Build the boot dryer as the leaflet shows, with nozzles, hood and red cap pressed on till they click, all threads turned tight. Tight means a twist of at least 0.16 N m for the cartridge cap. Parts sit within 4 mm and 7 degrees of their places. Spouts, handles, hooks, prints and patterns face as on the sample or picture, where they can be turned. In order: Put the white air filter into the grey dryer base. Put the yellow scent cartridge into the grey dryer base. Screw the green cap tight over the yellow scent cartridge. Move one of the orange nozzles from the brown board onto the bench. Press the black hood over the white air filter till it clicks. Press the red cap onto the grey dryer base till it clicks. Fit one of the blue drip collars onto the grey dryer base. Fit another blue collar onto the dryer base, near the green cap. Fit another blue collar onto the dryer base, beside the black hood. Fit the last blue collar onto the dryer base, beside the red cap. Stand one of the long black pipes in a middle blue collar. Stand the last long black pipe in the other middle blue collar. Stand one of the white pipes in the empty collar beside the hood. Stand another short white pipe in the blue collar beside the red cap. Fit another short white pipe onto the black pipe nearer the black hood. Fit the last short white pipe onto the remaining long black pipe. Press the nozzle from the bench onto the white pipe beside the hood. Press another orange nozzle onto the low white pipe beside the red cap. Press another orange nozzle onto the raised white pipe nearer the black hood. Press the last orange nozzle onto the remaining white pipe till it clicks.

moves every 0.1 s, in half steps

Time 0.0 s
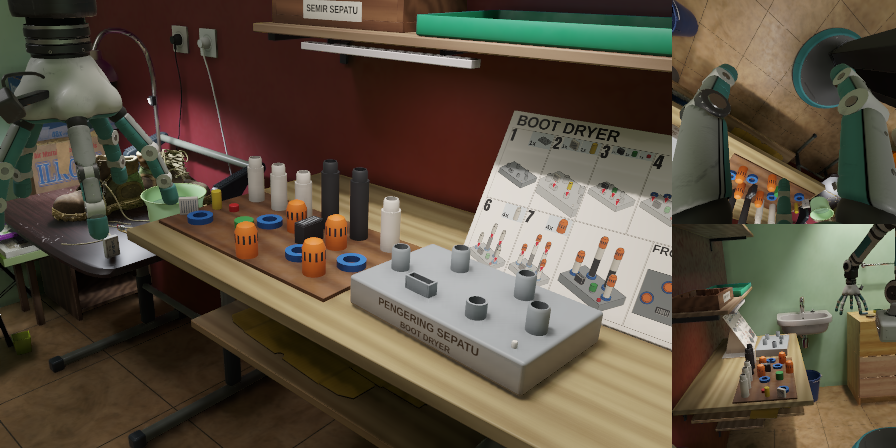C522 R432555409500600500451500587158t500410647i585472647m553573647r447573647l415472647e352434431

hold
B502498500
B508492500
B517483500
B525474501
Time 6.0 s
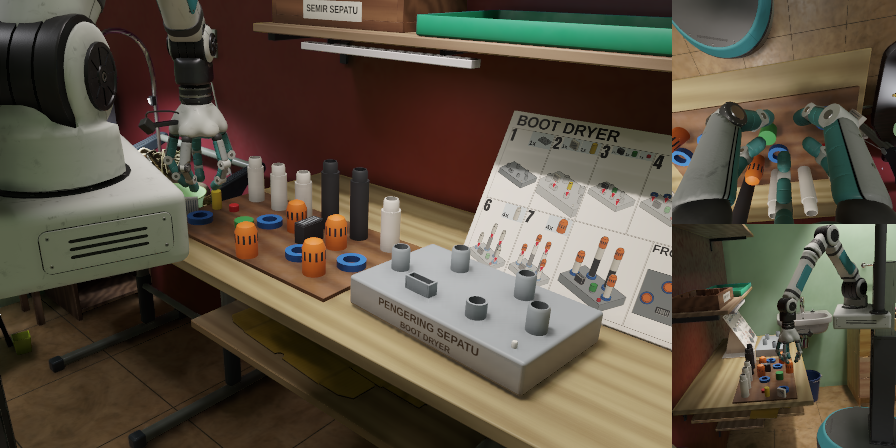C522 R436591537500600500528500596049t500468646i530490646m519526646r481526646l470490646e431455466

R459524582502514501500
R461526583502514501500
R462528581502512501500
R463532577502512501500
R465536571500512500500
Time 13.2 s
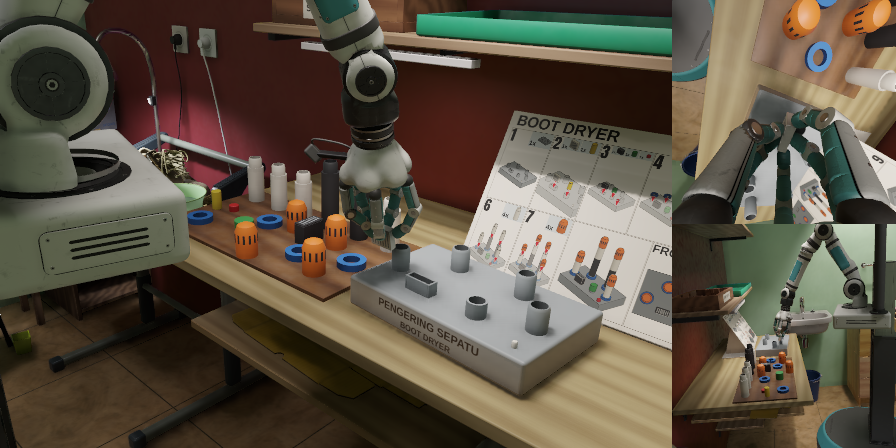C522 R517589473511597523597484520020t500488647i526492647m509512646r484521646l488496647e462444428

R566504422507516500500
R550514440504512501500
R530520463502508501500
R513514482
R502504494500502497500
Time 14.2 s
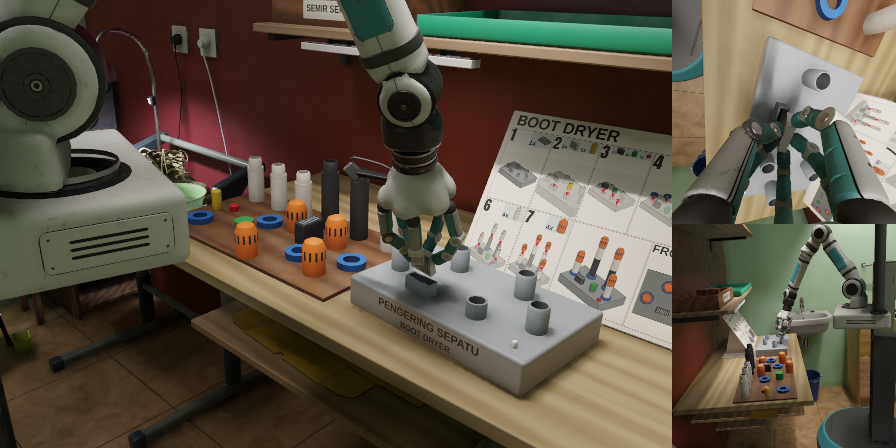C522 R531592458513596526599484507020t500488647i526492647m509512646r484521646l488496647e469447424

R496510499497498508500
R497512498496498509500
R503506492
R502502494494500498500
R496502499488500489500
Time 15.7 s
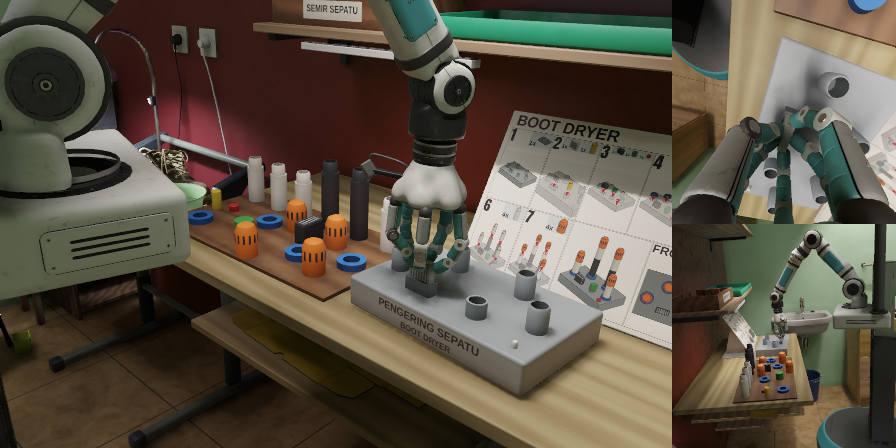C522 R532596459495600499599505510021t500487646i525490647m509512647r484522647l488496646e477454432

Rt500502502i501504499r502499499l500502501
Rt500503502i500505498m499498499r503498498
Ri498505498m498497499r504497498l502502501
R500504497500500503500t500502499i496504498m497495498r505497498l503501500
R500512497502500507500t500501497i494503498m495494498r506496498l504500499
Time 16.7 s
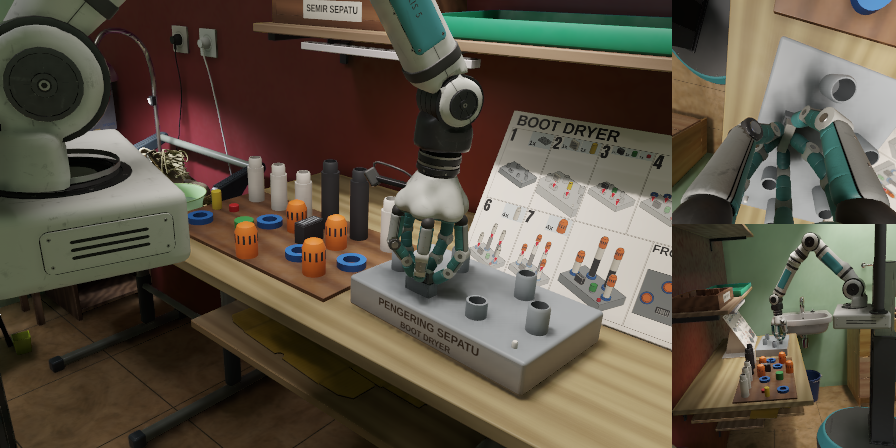C522 R532600459491600501599509510021t500487646i526491647m509513647r483522647l487496647e480456433

Rt500501500i494500499m499498497r504498499l498499499
Rt500502500i493502497m498497497r505497498l501500499
Rt500501500i497501499m499499499r502499499l501501500
Rt500500499i501500500m500500501r499500500l500500501
R500498497t500499499m501501501r499501500
Rt500499500i501500500m501501501l499500500
Rt500498500i501500500m501501500r499501500l498499500
Rt500498500i502500500m501502500r499502500
Rt500495500i505499500m503505500r497504500l494498500
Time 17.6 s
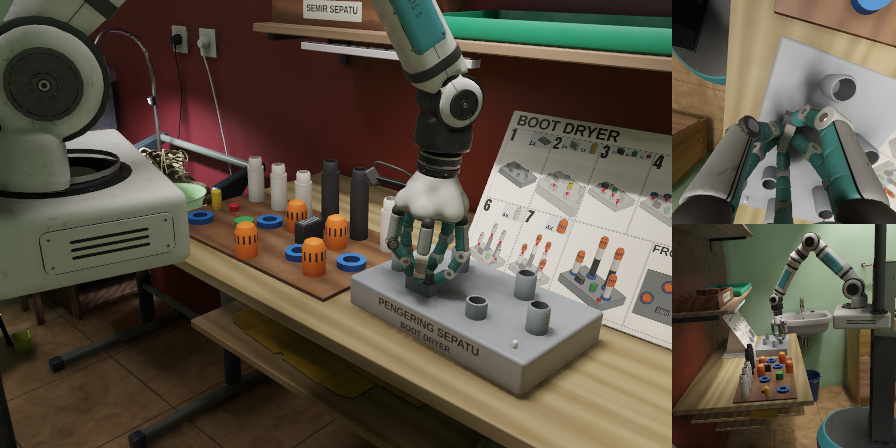C522 R532600459491600501599509510025t500485646i527490648m510514647r482523647l484495647e480457433

Rt500489500i507498499m505508500r496506500l490497500
R502488501t500486500i508498499m507509500r495508499l488496499
R505472506t500488500i507498499m506508500l489497499
R502458521500502497500i504500500r498504500l493498500
R489454542i501500500r500501500
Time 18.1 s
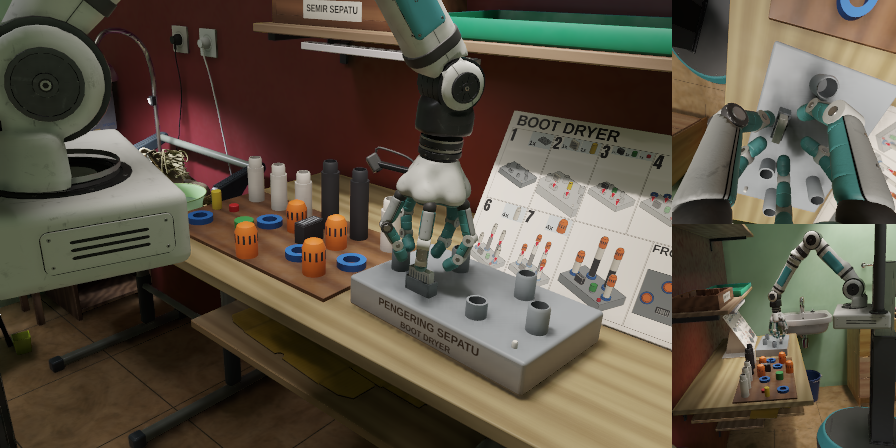C522 R532593462492600501599508509052t500469646i537488647m518525646r476532647l471490646e478454433

R466462562498504499500i498501500r501499500
R447476578500506500500r502498500
R433492582501506498500i497501500r502498500
R431500583501506498500i497501500r502498500
R427504581501506498500i497501500r502497500
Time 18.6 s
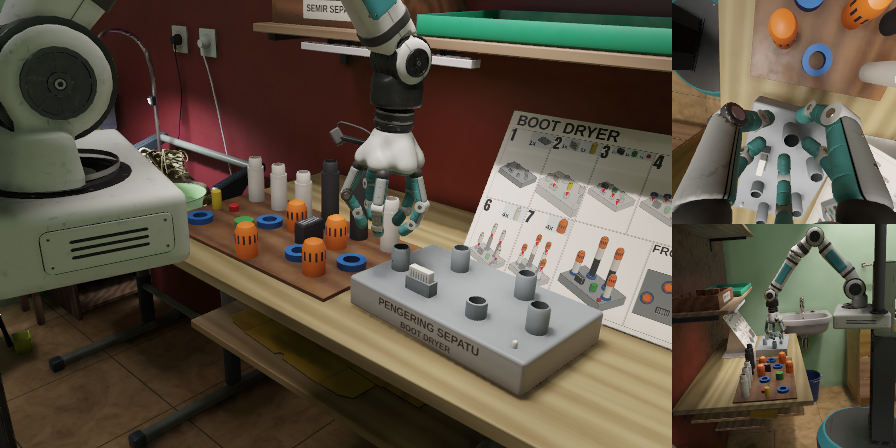C522 R517590484493600501600507504050t500468646i533489647m518525647r479530646l470490647e468451440

R427506581500508500500i497501500
R427506581500506500500i497501500r502497500
R427508581501506498500
R427508581501506498500
R429508579501506498500r501499500
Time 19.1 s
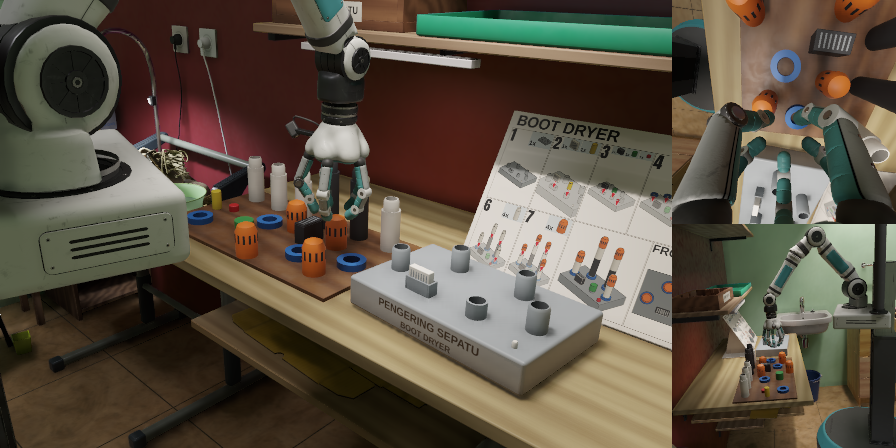C522 R499592504495600500600505499048t500468646i530490647m518525647r481527646l470490647e460452451

R429508579500506500500
R427510581500506500500
R427510581501506498500
R427508581503506500500
R429508579503506500500
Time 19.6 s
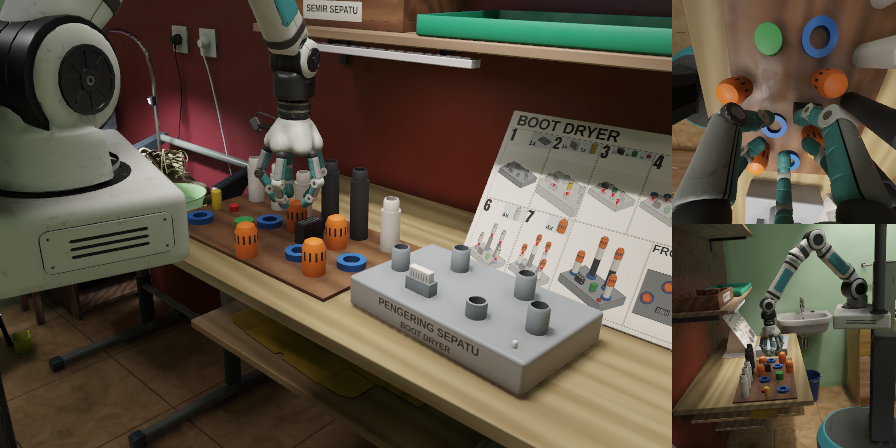C522 R478595528496600500600504492047t500468646i530490647m518525647r481526646l470490647e452457463

R429508579500506500500
R427508581500506500500
R427510581501506498500
R429510579501506498500
R429510579501506498500
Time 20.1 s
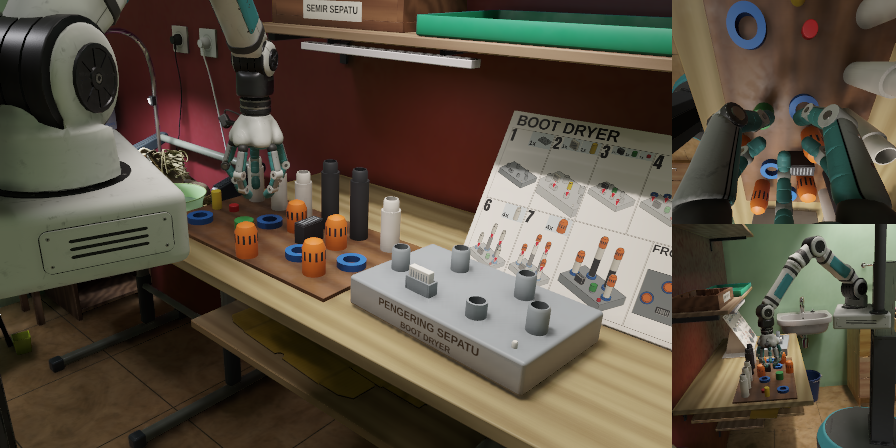C522 R461598548498600500599502487047t500468646i530490647m518525647r481526646l470490647e444466475

R427510581501506498500
R427512581501506498500
R430512577503506500500
R434516575503506500500
R442516564500504500500
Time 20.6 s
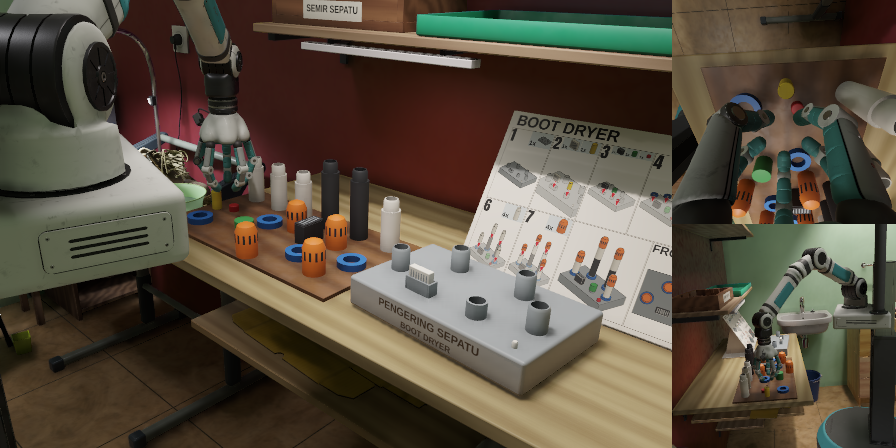C522 R442602570499600500598501481047t500468646i530490647m518525647r481526646l470490647e434480486

R458516546500504500500
R475510526
R491504508
hold
hold
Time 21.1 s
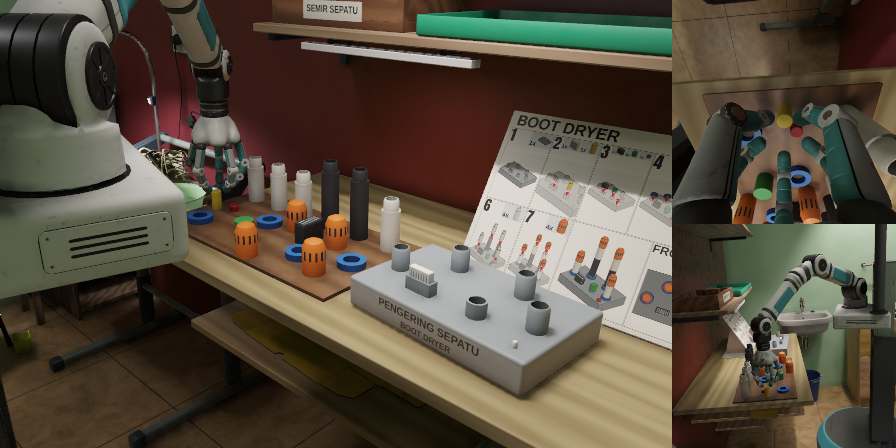C522 R436605577499600500598501480047t500468646i530490647m518525647r481526646l470490647e431487490

hold
R493502502
R490508507501500498500
R490512507
R491514506
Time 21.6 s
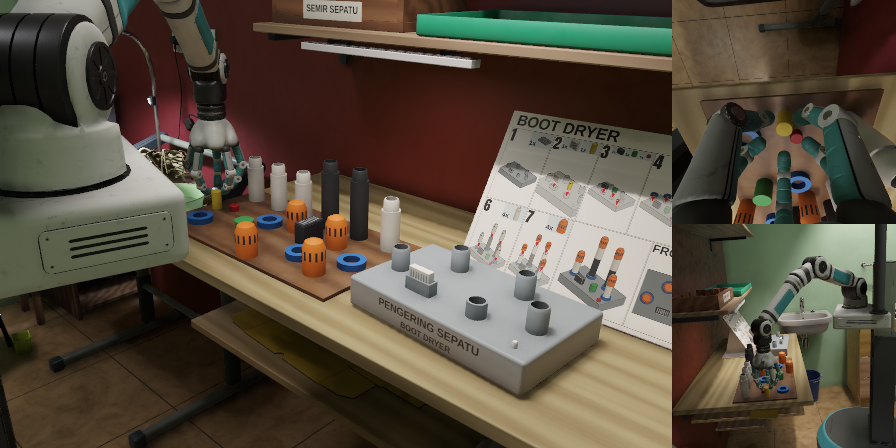C522 R434607578500600500598500480047t500468646i530490647m518525647r481526646l470490647e431489491

R495516504500502500500
R496516502
R498510499
hold
hold
R500498497t500501500i498501500m499499500r501499500l502501500
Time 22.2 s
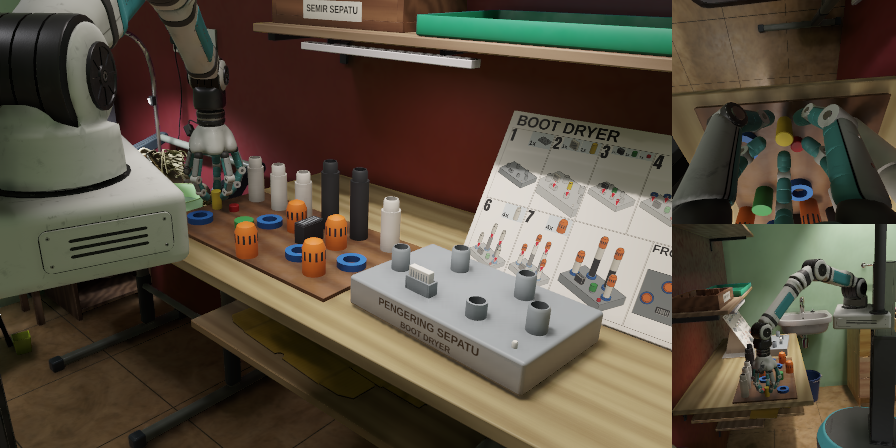C522 R433610579500600500598500479047t500468646i530490647m518525647r481526646l470490647e430492493

Rt500505500i495502500m497496500r503496500l505502500
hold
R500498497t500505500i495502500m497496500r503496500l505502500
Rt500505500i495502500m497496500r503496500l505501500
Rt500505500i495502500m497496500r503496500l505501500
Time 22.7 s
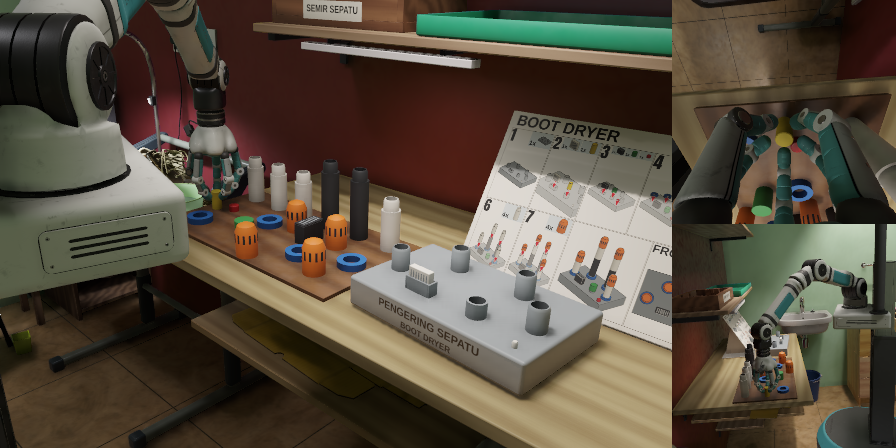C522 R433611579500600500598500479033t500476647i523493647m514520647r485520647l477492647e430493493

Rt500505500i494501500m497496500r503496500l505502500
Rt500505500i494501500m497496500r503496500l505502500
Rt500505500i494502500m497496500r503496500l505502500
Rt500505500i494502500m497495500r503496500l506502500
Rt500505500i494502500m497495500r503496500l506502500
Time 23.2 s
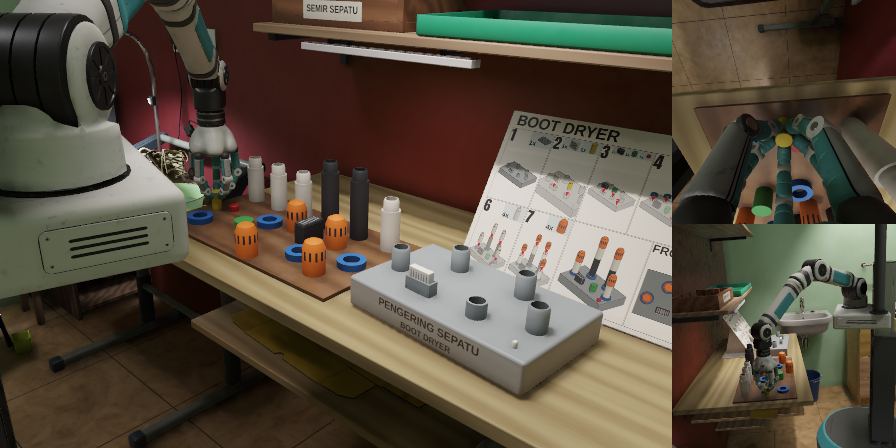C522 R433611579500600500598500479020t500483647i516495648m511515647r489515647l483495648e430493493

Rt500501500i497501499m499498499r501498499l503501499
R500492497t500504497i492503495m495494495r504494496l508502495
R500486497t500508495i486505491m492489492r508489492l514504491
Rt500511494i483506490m490487491r509487491l517505490
Ri484505490m491487491l516505490
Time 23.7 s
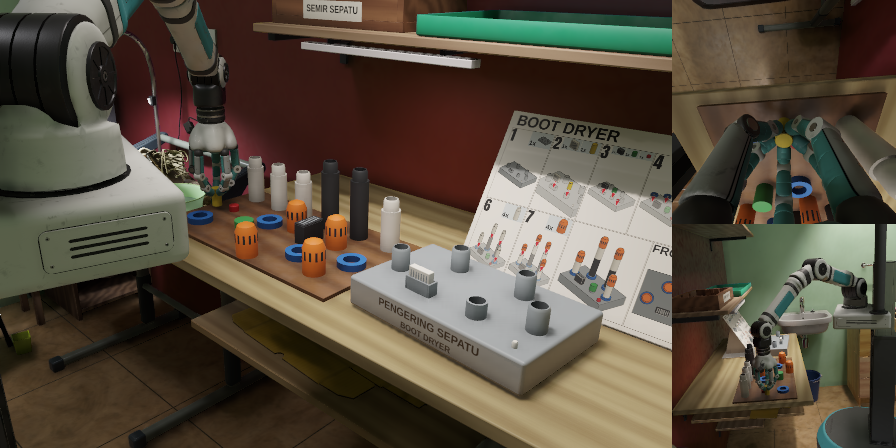C522 R433609579500600500598500479017t500484646i515495647m509514646r490514646l484495647e430491492

hold
Rt500509495
R499496494m492488492l515506491
R504488481
R515480464500502500500
R530472443500504500500
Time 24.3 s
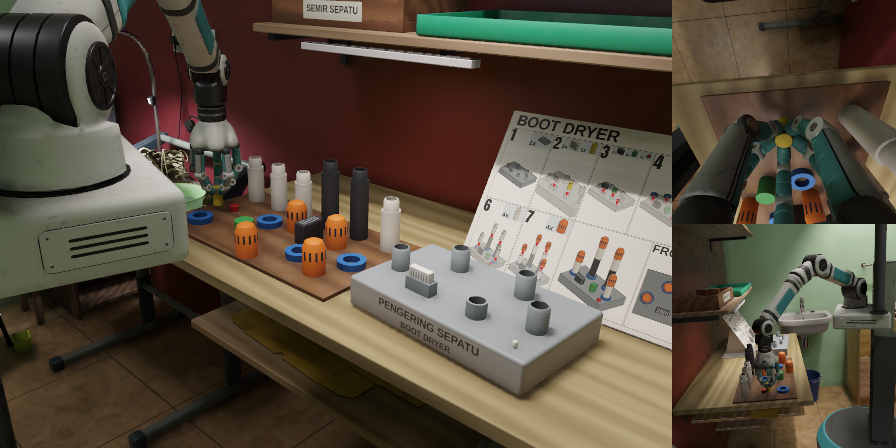C522 R436607574500600500598500478017t500485646i514495647m509514646r490514646l484495647e431487490

R543470425500506500500
R555470416500506500500
R562472414500506500500
R568476416500506500500
R569478417500506500500
